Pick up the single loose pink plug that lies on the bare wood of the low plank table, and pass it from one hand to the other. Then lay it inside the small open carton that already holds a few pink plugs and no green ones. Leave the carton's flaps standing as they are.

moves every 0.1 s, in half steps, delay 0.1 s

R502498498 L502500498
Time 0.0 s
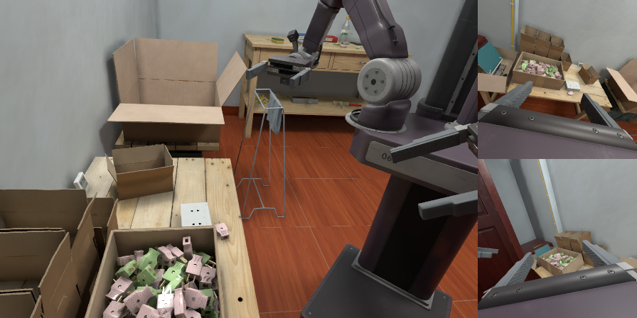C530 R527546436449507414414502551110e575485469 L571556341414550514506483598110e656469355

R502502498 L502504498
R502512498e500514500 L502512498e500514500
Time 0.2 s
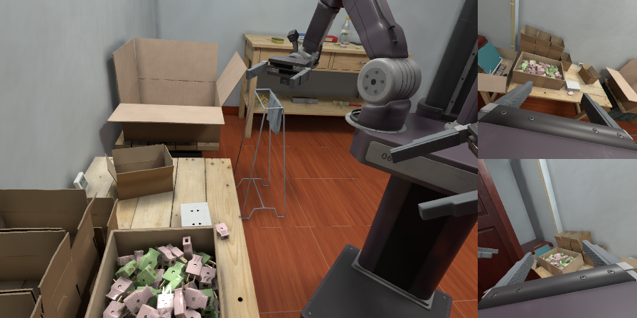C530 R527546436449507414414502551110e576485469 L571556341414550514506484598110e656469355

R502526498e500528498 L500526500e502528502
R500538498e500540498 L500538500e500540502
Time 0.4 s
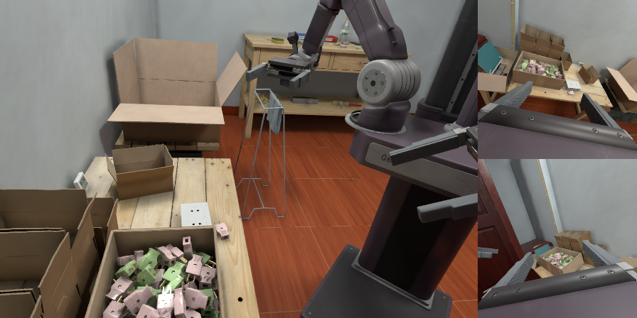C530 R527548436449507414414502551110e575486469 L571558341414550514506483598110e656470354

R500546498e498546502 L502548498e495544495
R502550498e497548505 L502552498e493546493
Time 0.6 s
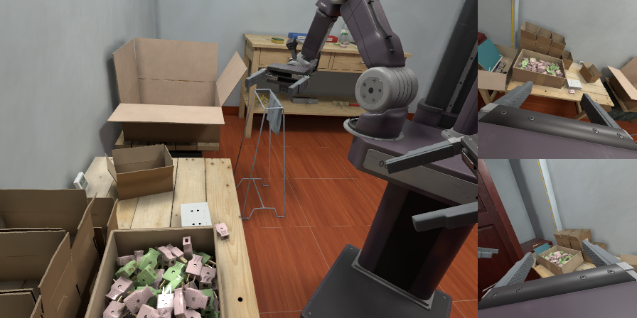C530 R527553436449507414414502551110e575490469 L571563342414550514506484598110e656474355

R502548498e499546504 L502550498e495546495
R502544500e500544500 L500544498e498544498
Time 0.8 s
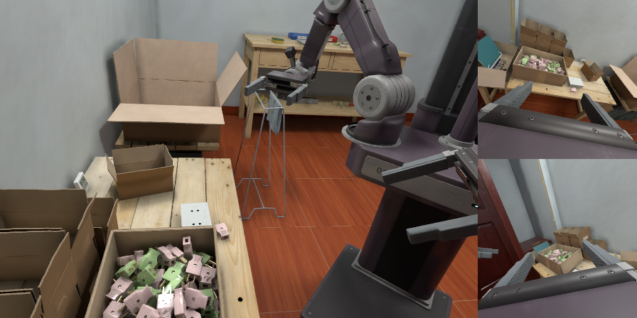C530 R527558436449507414414502551110e575495470 L571569342414550514506483598110e655479354

R502540500e500542500 L502540498e500542500
R502540498e500540500 L502540498e500540500
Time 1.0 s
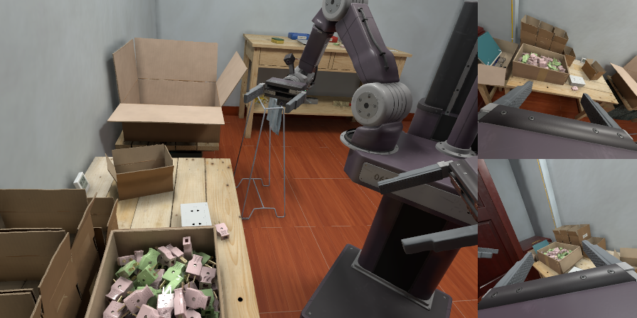C530 R527563436449507414414502551110e575500470 L571573341414550514506483598110e654484353

R500538498e500538498 L502538498e502540502
R500540498e500540498 L500542498e500542500
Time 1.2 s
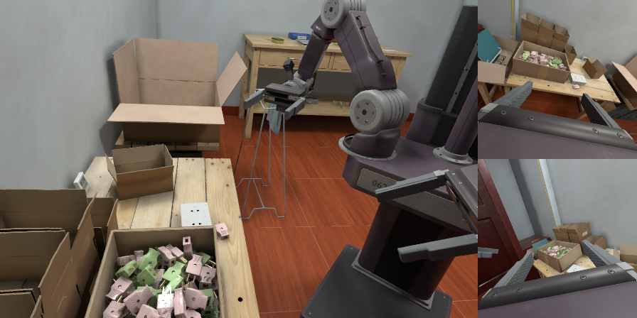C530 R527567436449507414414502551110e575505470 L571578341414550514506483598110e654489353

R502538498e502540498 L500540500e500542502
R502538498e502540498 L502540500e502542502
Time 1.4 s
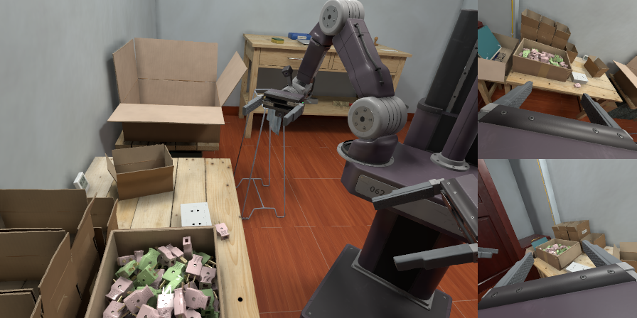C530 R527572436449507414414502551110e575509470 L571582341414550514506483598110e654493353

R502540498e500542500 L502540498e502542502
R502542498e500542500 L502542498e500542500
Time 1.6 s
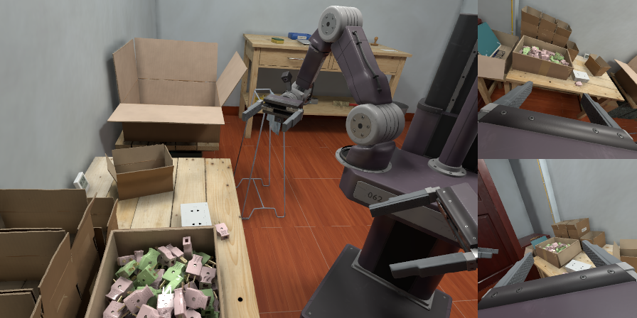C530 R527576436449507414414502551110e575513470 L571587342414550514506483598110e655497354

R502536498e502540498 L502538498e502540502
R500526500e504532491 L502528498e510536510
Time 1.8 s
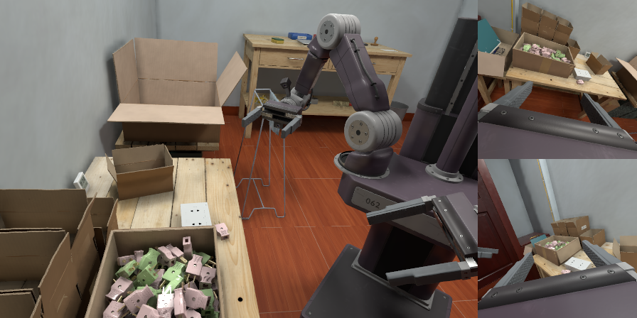C530 R527581436449507414414502551110e575518470 L571591341414550514506483598110e655502354

R500512500e505518493 L500512498e510522508
hold
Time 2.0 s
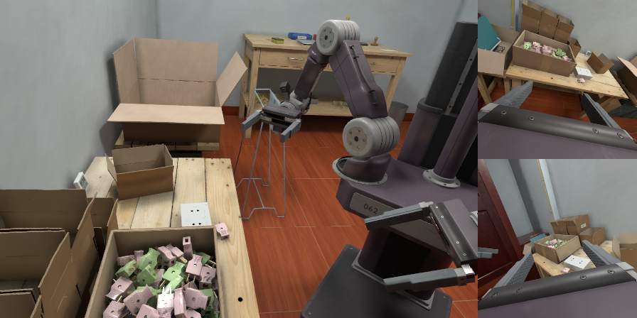C530 R527583436449507414414502551110e575521469 L571594341414550514506483598110e656506354

hold
L502502500
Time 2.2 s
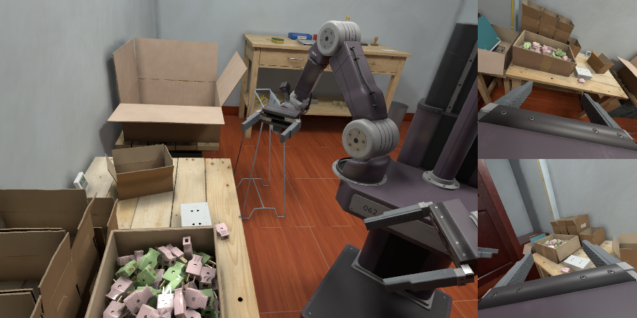C530 R527583436449507414414502551110e576522468 L571593341414550514506484598110e656507355

R502500498
hold
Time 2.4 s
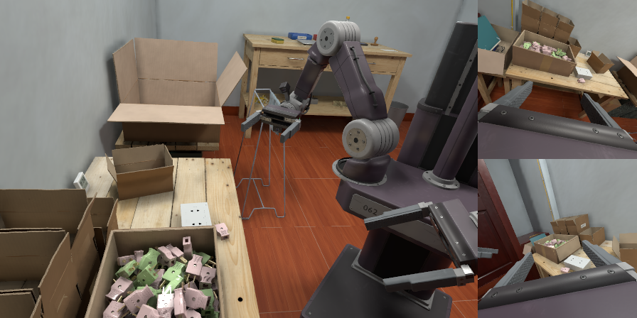C530 R527583436449507414414502551110e576522469 L571594342414550514506483598110e656507355

L496502503500500498500
L481510516498502492500
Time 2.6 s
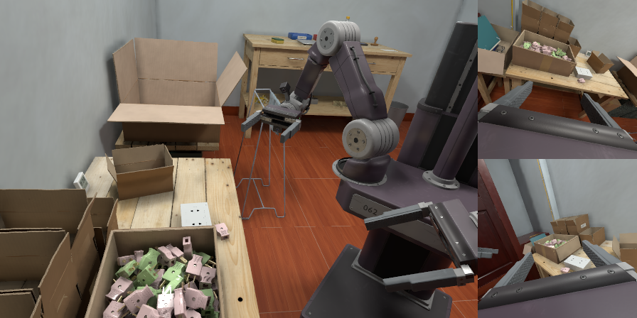C530 R527583436449507414414502551110e576522469 L571594342415550514506483598110e656507355

R500500498500500500488 L464518534495506487500
L447524552492506483500
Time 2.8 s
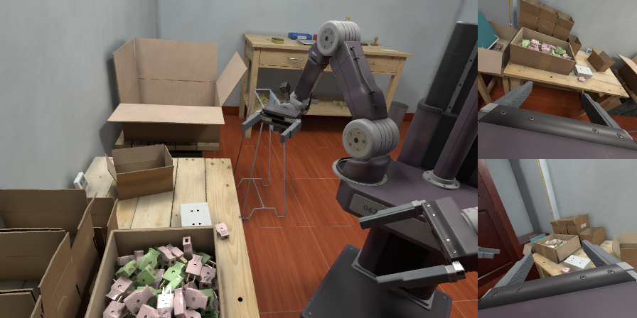C530 R527583436449507414414502551110e576522469 L568595344417553514507484599110e655507356

R502500498500500500482 L438526566492504479500
L433524573492502479500
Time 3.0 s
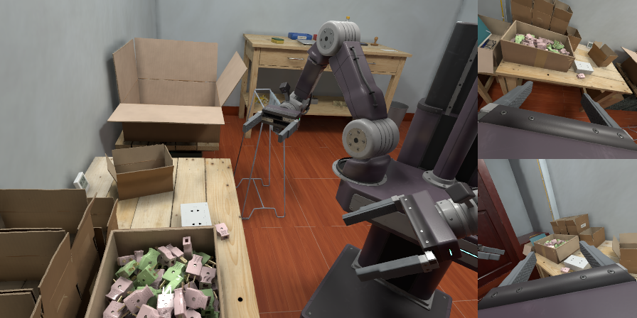C530 R527583436449507414414502551087e575522469 L560599352422561514508487599110e650508359

R502498500500500500488 L433522573492500481500
L431522571492494483500
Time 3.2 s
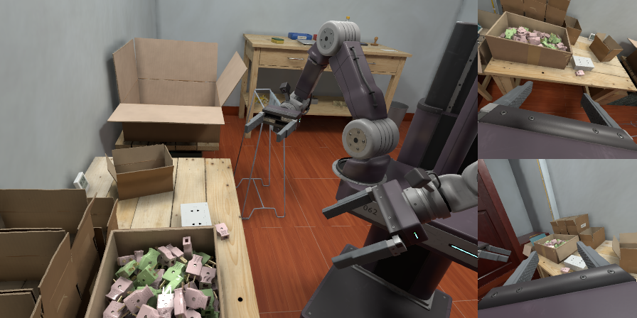C530 R527583436449507414414502551076e576522469 L555600358426566513508489599110e648508360

R500498498500500500489 L431522571491490486490
R500500498 L431522573491488488500
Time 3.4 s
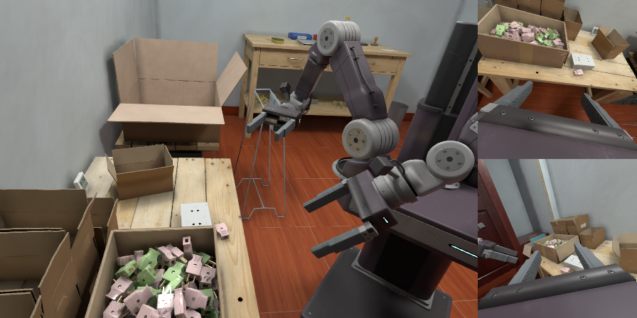C530 R527583436449507414414503551064e576522468 L546604368430571507503493600110e639511366

R502500498500500500488 L431520573494484489481
L431518571494480493500
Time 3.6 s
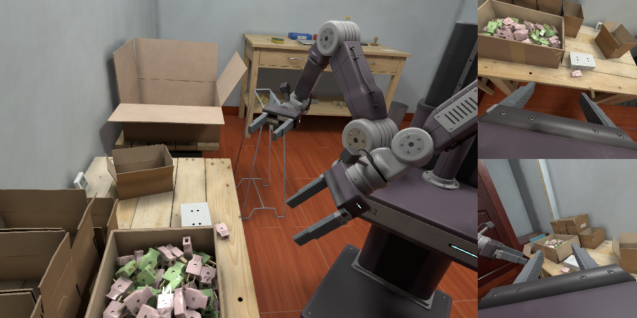C530 R527583436449507414414503551053e576522468 L540606374433574503499495600091e636513368

L431518571497478496491
L431518569498476498500
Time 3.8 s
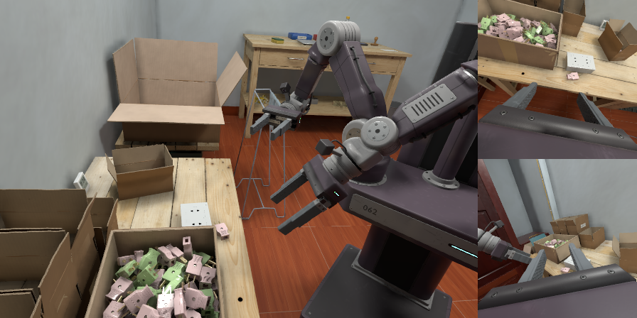C530 R527583436449507414414503551052e576522468 L533608382435576496491497600082e630517374

L436520564500474500500
L440526557502476502500
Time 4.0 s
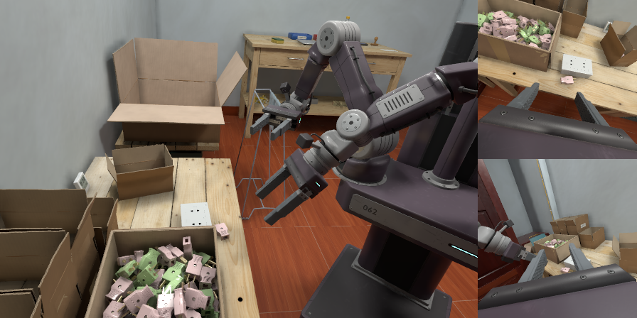C530 R527583436449507414414503551052e576522468 L524611391437577488480498598082e620527383

L446532546503478504500
L455538530503484504500
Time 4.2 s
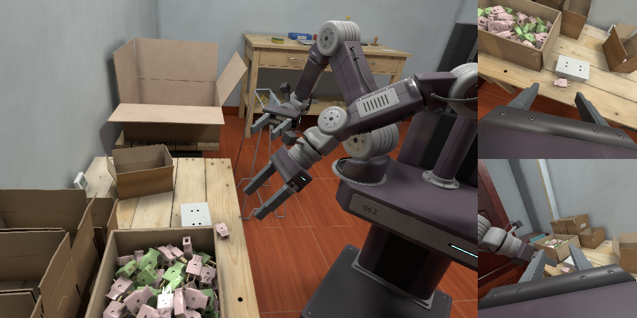C530 R527583436449507414414503551052e576522468 L520613395438577485474497596082e618531385

L466538515503490504500
L476532505502494502500
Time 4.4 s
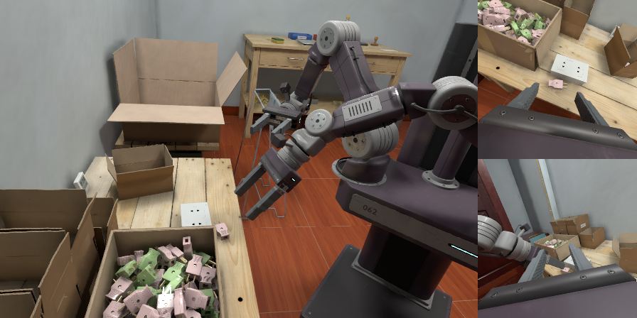C530 R527583436449507414414503551052e576522468 L516618398438576482469497595082e613538389

L486522501
L494510499
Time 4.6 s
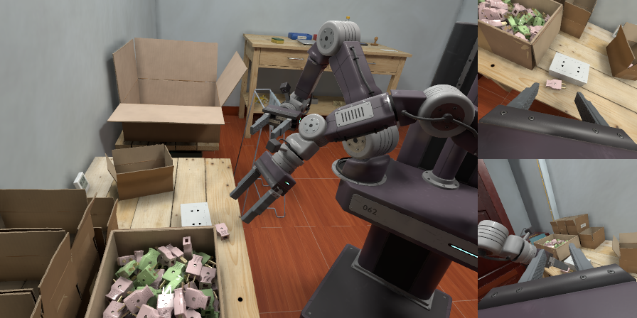C530 R527583436449507414414503551052e576522468 L513621399438577481467496594082e611543390

L498502498500500502500
hold
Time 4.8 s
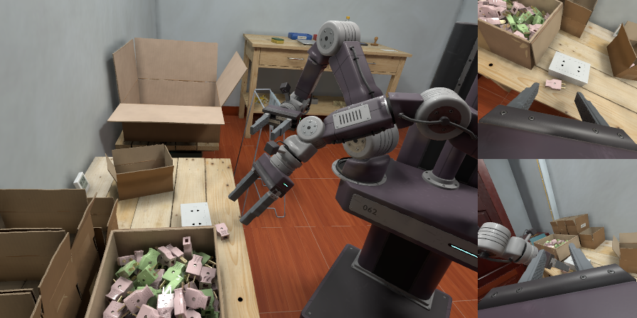C530 R527583436449507414414503551052e576522468 L513621399438576481467496594082e610545391

hold
hold
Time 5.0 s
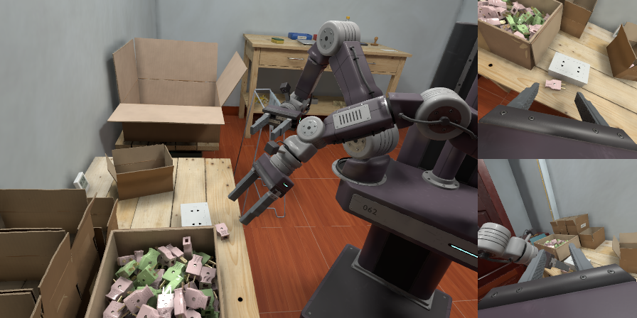C530 R527583436449507414414503551052e576522468 L513621399438576482467496594082e610545391

hold
L501498496
R502498498
hold
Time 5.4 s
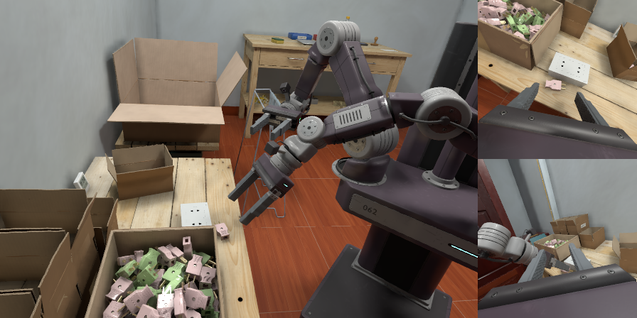C530 R527583436449507414414503551052e576522468 L513621399438576482467496594082e610544391

hold
L489514494
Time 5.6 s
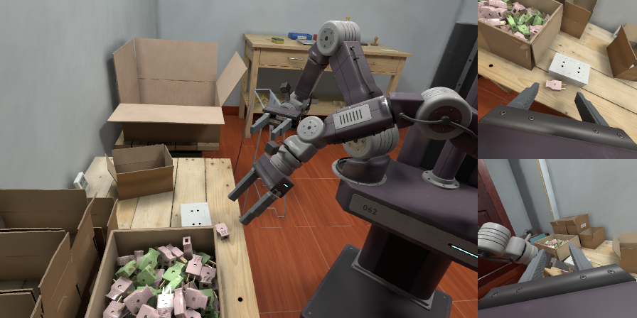C530 R527583436449507414414503551052e576522468 L513621399438576482467496594082e610544391

R500498498 L477528488502500498500
L470536486
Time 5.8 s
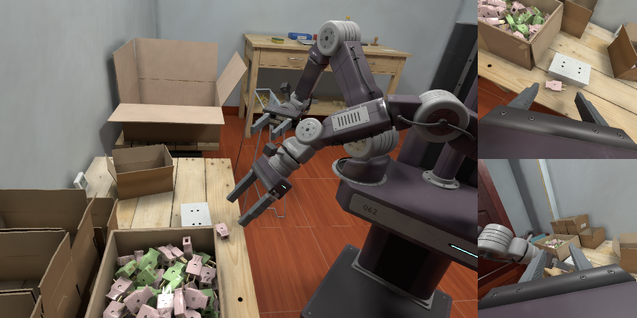C530 R527583436449507414414503551052e576522468 L511623398438576481467496594082e610546390

L469538488
L471536490500500500500
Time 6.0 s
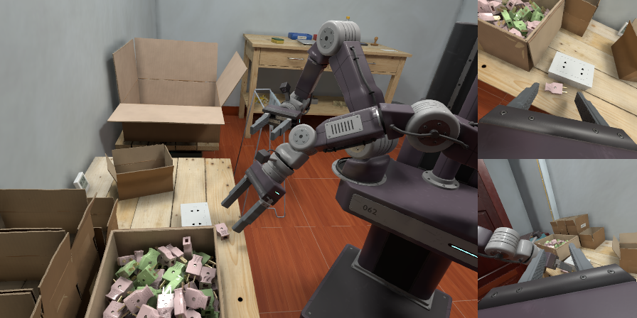C530 R527583436449507414414503551052e576522468 L508627397439577482467496594082e607551390

L476530491
L482522493
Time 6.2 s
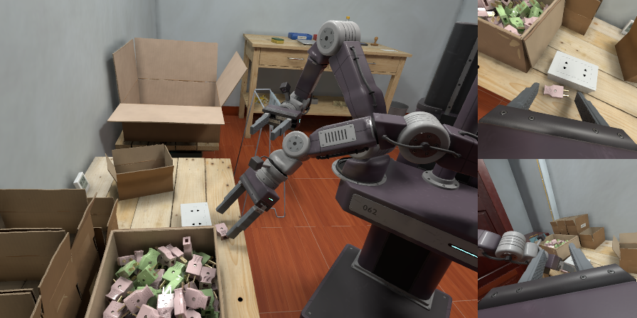C530 R527583436449507414414503551052e576522468 L505631396439577482466496594082e605558389

L489514494
L493506497
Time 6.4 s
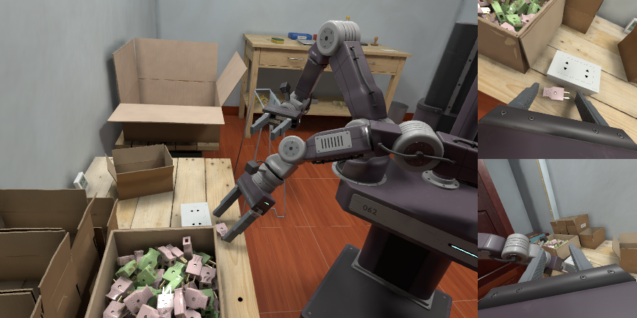C530 R527583436449507414414503551052e576522468 L503633395439577482466496594082e603563389

L495502497
hold
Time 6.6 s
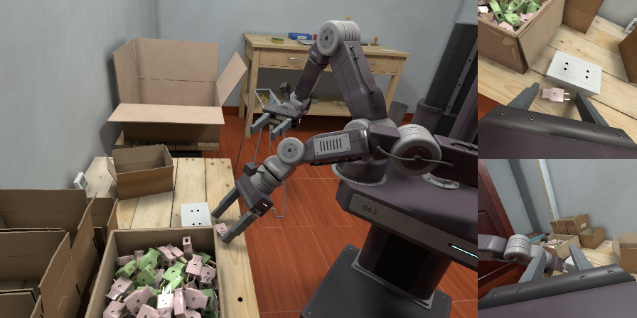C530 R527583436449507414414503551052e576522468 L502634395439577482467496594082e603565389

hold
L502500500
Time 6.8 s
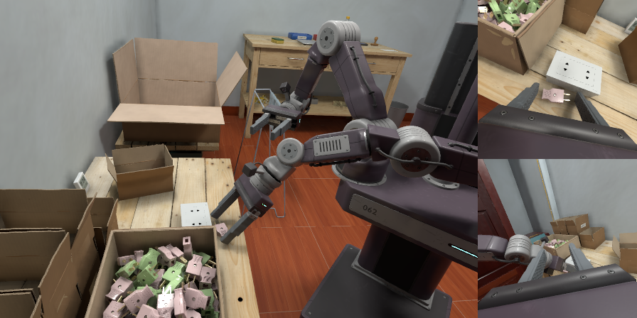C530 R527583436449507414414503551052e576522468 L502634395439577482467496594082e603566389

L502500500500500500460
L502500500500500500460
L502498500500500500460
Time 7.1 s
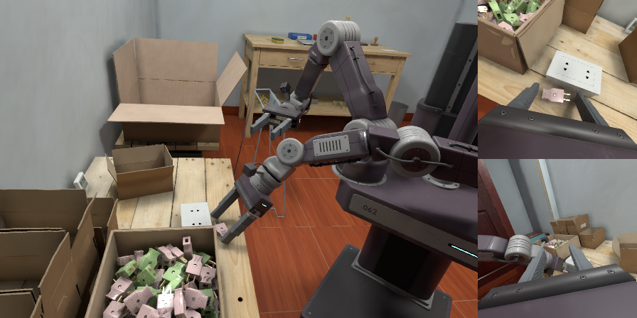C530 R527583436449507414414503551052e576522468 L502634395439577482467496594082e603566389

L502498498500500500460
L502498498500500500490
